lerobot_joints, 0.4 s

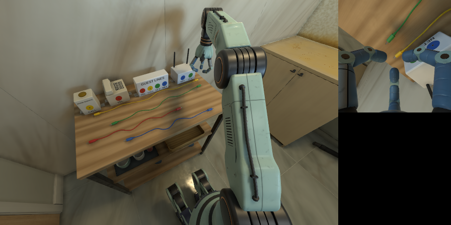R joints 27 38 43 5 89 -43, 566 -271 114, -1 0 -100, 96 29 -1, 30, tips 0 -23 133, 20 11 133, -20 11 133. Torso joints 82. Base. Camera 71 177 521, 56 -28 -78, -44 -90 0
{"j1.pos": 27.2, "j2.pos": 37.5, "j3.pos": 42.6, "j4.pos": 5.5, "j5.pos": 88.9, "j6.pos": -43.4, "grip.pos": 21, "thumb_x.pos": 0.0, "thumb_y.pos": -23.0, "thumb_z.pos": 132.6, "index_x.pos": 20.1, "index_y.pos": 11.0, "index_z.pos": 132.7, "middle_x.pos": -20.1, "middle_y.pos": 11.0, "middle_z.pos": 132.7, "t1.pos": 81.6, "forward.pos": 0.0, "left.pos": 0.0, "turn_left.pos": 0.0}

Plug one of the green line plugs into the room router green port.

{"j1.pos": 28.0, "j2.pos": 34.2, "j3.pos": 45.9, "j4.pos": 6.0, "j5.pos": 88.2, "j6.pos": -44.2, "grip.pos": 21, "thumb_x.pos": 0.0, "thumb_y.pos": -22.9, "thumb_z.pos": 132.6, "index_x.pos": 20.1, "index_y.pos": 10.7, "index_z.pos": 132.7, "middle_x.pos": -20.1, "middle_y.pos": 10.6, "middle_z.pos": 132.7, "t1.pos": 41.7, "forward.pos": -0.1, "left.pos": -0.1, "turn_left.pos": 0.0}
